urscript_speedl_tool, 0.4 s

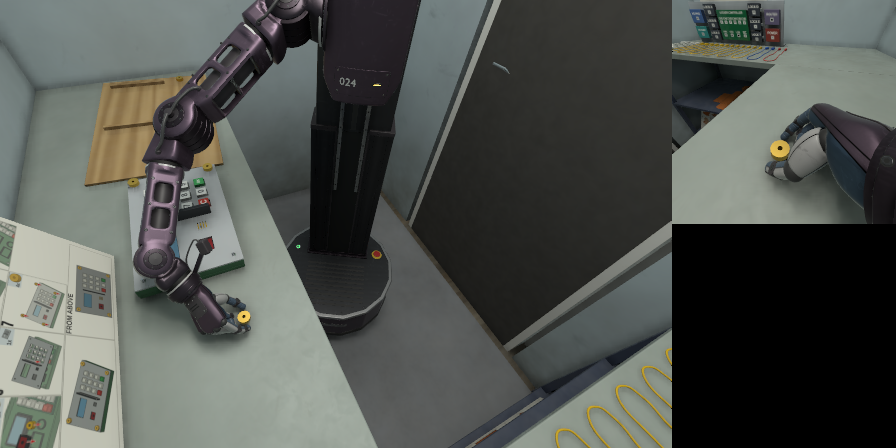R -144 639 275, 58 78 23, 37 0 -93, 22, tips 13 15 105, 13 63 105, 6 37 57, -9 35 51, -18 34 45. Base. Camera 1501, 5 77 64, 100 -7 0

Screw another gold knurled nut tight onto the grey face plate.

speedl(in_tool([0.003, -0.002, -0.003, 0.03, -0.14, -0.04]), a=5)
rq_move(181)
set_thumb([0.000, 0.003, 0.000])
set_index([0.000, 0.000, 0.000])
set_middle([-0.002, 0.000, 0.005])
set_ring([0.000, 0.001, 0.003])
set_little([0.001, -0.005, 0.006])
set_base([0.000, 0.000, 0.000])
